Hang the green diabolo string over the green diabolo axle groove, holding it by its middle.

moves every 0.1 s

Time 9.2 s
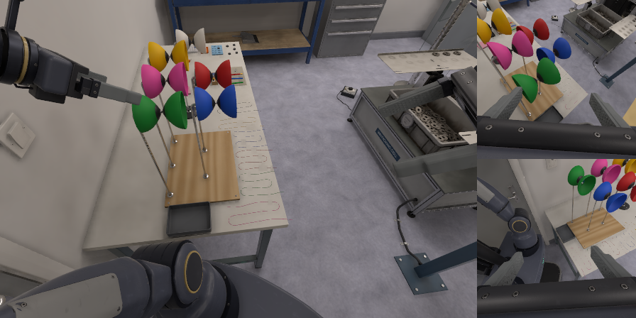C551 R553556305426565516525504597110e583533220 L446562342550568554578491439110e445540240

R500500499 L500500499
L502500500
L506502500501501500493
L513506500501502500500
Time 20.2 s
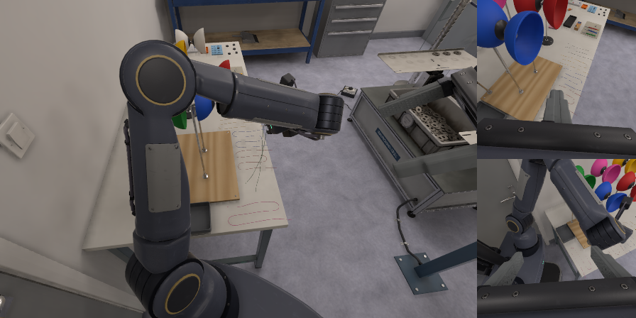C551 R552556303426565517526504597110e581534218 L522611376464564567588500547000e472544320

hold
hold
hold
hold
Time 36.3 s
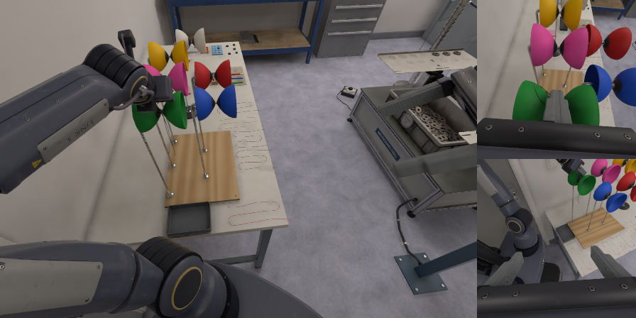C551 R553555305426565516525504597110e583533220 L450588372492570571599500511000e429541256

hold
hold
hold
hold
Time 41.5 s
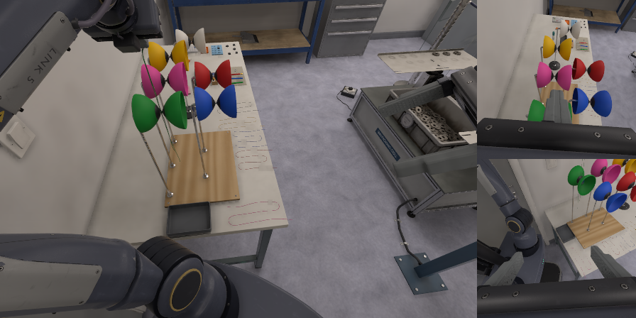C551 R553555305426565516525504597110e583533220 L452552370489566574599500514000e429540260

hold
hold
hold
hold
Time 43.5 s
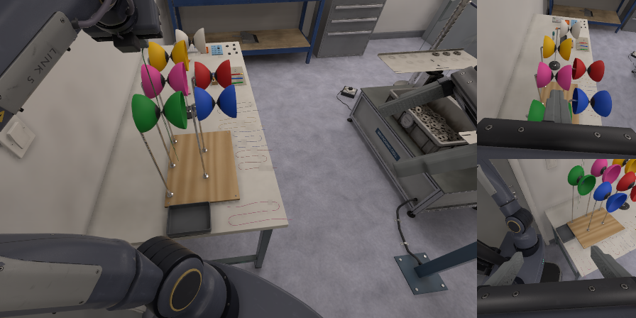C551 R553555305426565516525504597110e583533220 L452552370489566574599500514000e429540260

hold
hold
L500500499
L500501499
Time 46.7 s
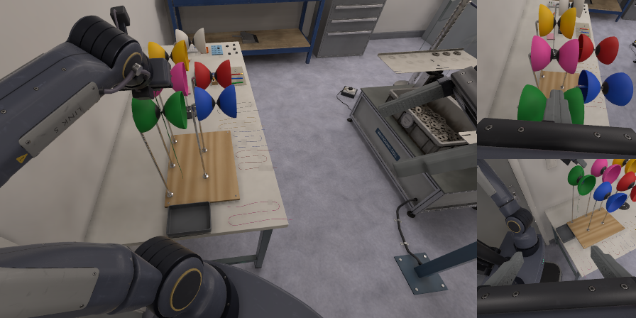C551 R553555305426565516525504597110e583533220 L452578370493570571599500511000e427542255

L499508500e504498500
L499508501
L499507501
L498507502
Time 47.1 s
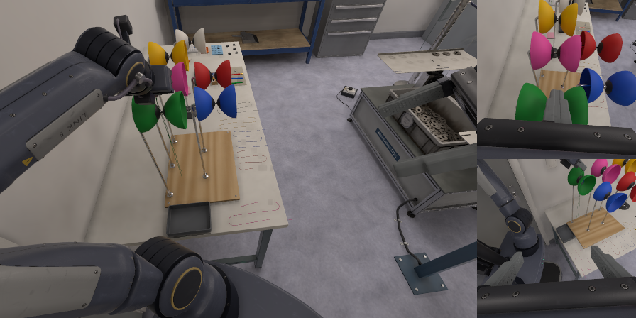C551 R553556305426565516525504597110e583533220 L451582370493570571599500511000e428542255

L498508502
L498508502
L498508501
L498507501
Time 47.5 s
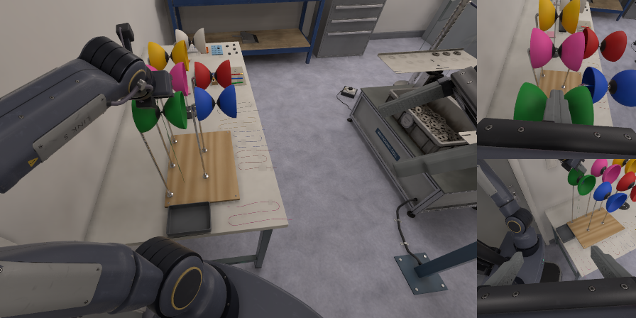C551 R553556305426565516525504597110e583533220 L450586371493570571599500511000e429541256

L498507501
L498506501
L499504500
L499502500
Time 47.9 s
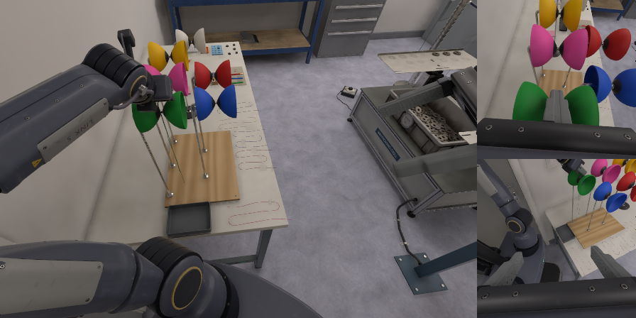C551 R553556305426565516525504597110e583533220 L450588372493570571599500511000e429541256

hold
hold
hold
hold
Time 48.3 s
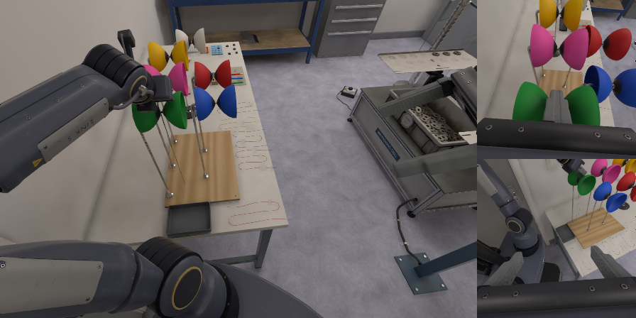C551 R553556305426565516525504597110e583533220 L449588372493570571599500511000e429541257

hold
hold
L500499500
hold
hold
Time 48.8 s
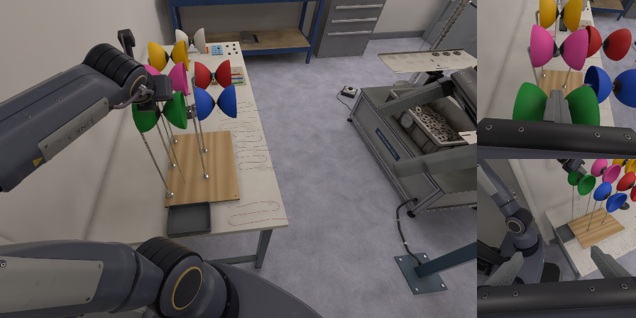C551 R553556305426565516525504597110e583533220 L449588373493570571599500511000e429541257

hold
L500499499499500500510
L500499499499500500508
hold
L500500499
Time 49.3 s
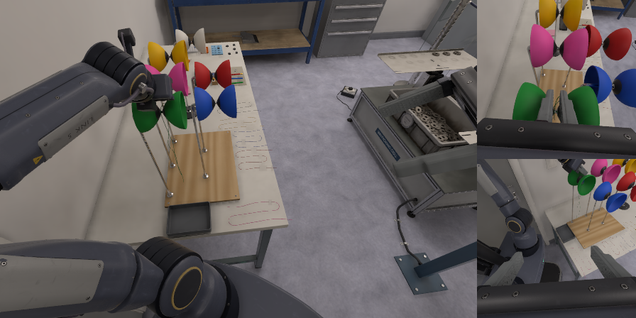C551 R553556305426565516525504597110e583533220 L450588373493571571599500511010e429541257

L500498498
L501496497
L501490494
L501484492
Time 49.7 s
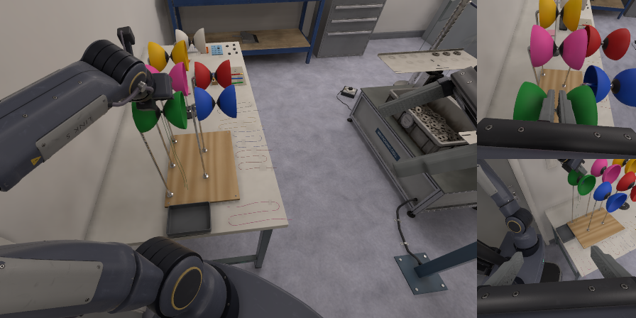C551 R553556305426565516525505597110e583533220 L450586371493571570599500511006e429541256

L501479488501500500540
L501477484501500501540
L502474479501500501540
L503473475501500500540
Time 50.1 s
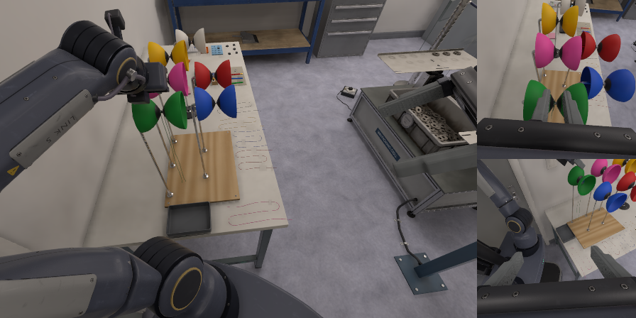C551 R553556305426565516525505597110e583533220 L450578366492570571599500511020e426544251

L503474473501500500540
L502474471501500500540
L502476473501500500540
L502478475501500500540
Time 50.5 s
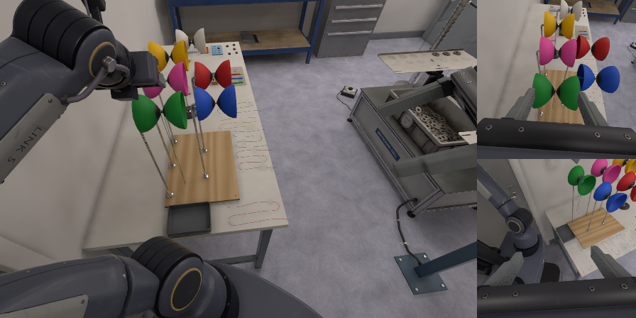C551 R553556305426565516525504597110e583533220 L452566354492568573599500511076e423548244

L502483480501500500534
L502489487
L501494493
L500497497
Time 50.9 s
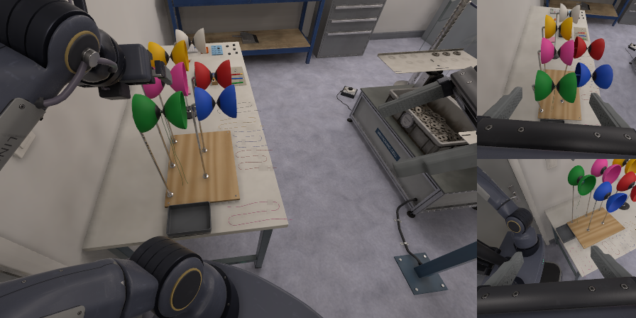C551 R553556305426565516525504597110e583533220 L452561348492567573599500511110e423550241

hold
hold
hold
hold
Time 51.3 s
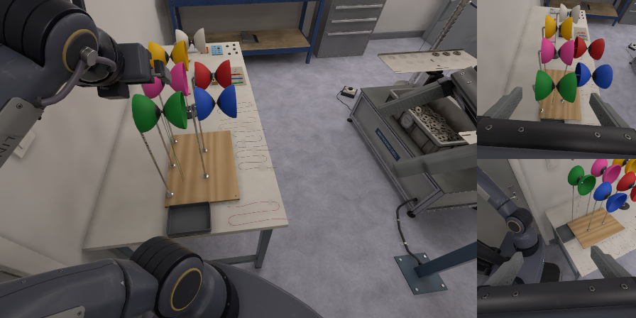C551 R553556305426565516525504597110e583533220 L452560348492568573599500511110e423550241

hold
L500500500
hold
hold
